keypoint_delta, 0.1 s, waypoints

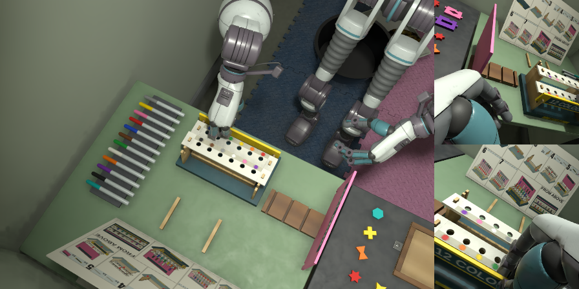R 18 1045 467, 2 100 1, -48 2 -87, 2, tips 22 44 153, 30 66 155, 6 67 154. L 336 1034 438, -71 52 47, 37 -30 88, 40, tips 21 -28 153, 30 -88 155, 6 -88 154. Camera 1147, -1 93 37, 100 1 0

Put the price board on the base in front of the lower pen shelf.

R501501501497499496502499504t501509497i499493497m500496498 L500500500501499504498502496t500501500i500500500m500500500
